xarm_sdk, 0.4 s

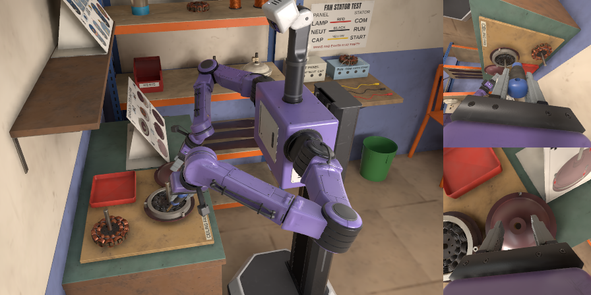R 442 -211 78, 53 -19 -83, -35 -94 0, 58. L 465 237 288, 25 -53 -81, 97 14 21, 33. Base. Camera 510 1072 988, -17 -82 -55, -98 21 -1
right.set_servo_cartesian([441.8, -211.4, 78.3, -179.8, -34.0, -20.5])
right.set_gripper_position(525)
left.set_servo_cartesian([465.1, 237.1, 287.5, 165.7, 33.1, 90.4])
left.set_gripper_position(302)
base.move(0.0, 0.0, 0.0)

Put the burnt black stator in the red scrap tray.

right.set_servo_cartesian([437.7, -187.2, 146.0, -179.5, -35.1, -15.5])
right.set_gripper_position(498)
left.set_servo_cartesian([464.7, 237.3, 288.0, 165.7, 33.2, 90.4])
left.set_gripper_position(0)
